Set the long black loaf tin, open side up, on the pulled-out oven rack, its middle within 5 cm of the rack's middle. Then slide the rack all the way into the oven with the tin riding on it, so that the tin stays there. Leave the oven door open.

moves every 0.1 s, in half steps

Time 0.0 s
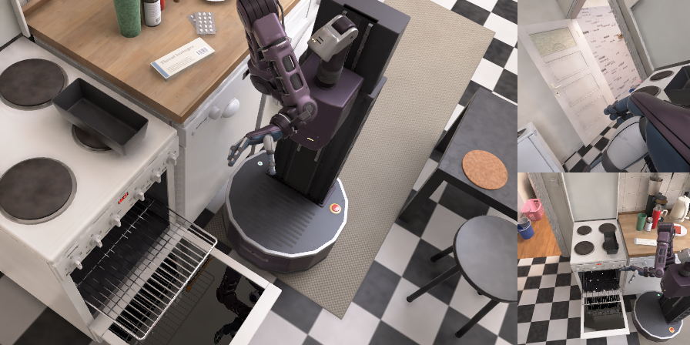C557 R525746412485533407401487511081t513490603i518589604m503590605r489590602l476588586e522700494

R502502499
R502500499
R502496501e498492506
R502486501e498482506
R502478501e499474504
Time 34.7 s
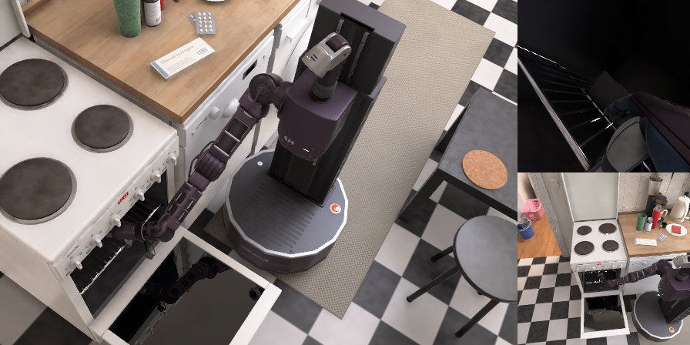C557 R425902428455589505411455510081t512491603i517589604m504589605r490590602l477588585e502844473

R560490460500480500500
R579488451500476500500t501498500
R587488447500472500500t502496500
R590486443500472500500
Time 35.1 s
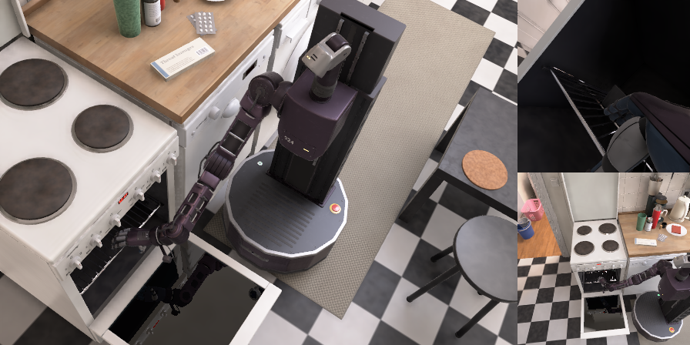C557 R439899419455589498411455496081t511491603i517589604m504589605r490590602l477588585e510852480

R590486443500472500500e533524517
R587486445499472502500
R582488449500474500500t501500500
R567490458500480500500
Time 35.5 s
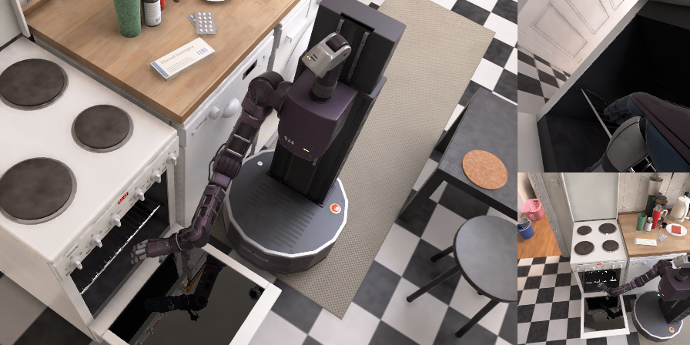C557 R456896408456589490413455479081t512490603i517589604m504589605r490590602l477588585e516856482

R550492470500486500500
R530496481498490499500
R513500491
hold
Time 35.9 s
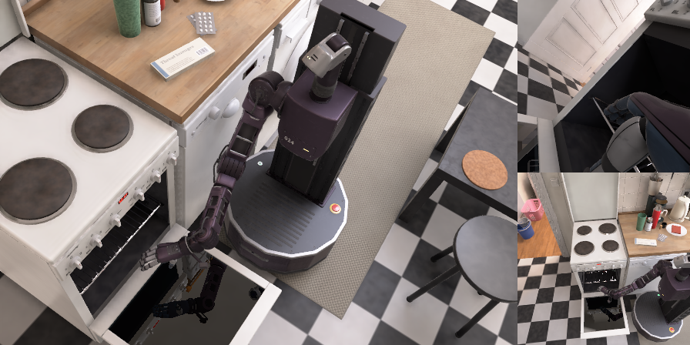C557 R463894404457589486415455473081t513490603i517589604m504589605r490590602l477588585e519857482

hold
hold
hold
hold
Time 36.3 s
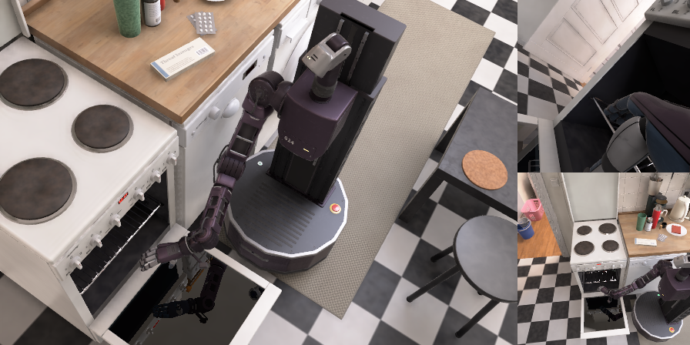C557 R463894404457589486415455473081t513490603i517589604m504589605r490590602l477588585e519857482

hold
hold
hold
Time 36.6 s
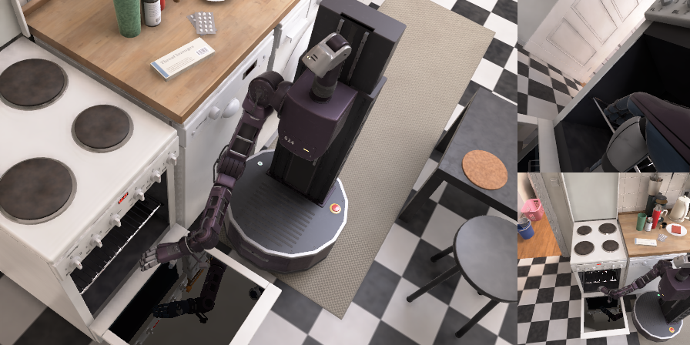C557 R463894404457589486415455473081t513490603i517589604m504589605r490590602l477588585e519857482

hold
hold
hold
hold
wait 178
done
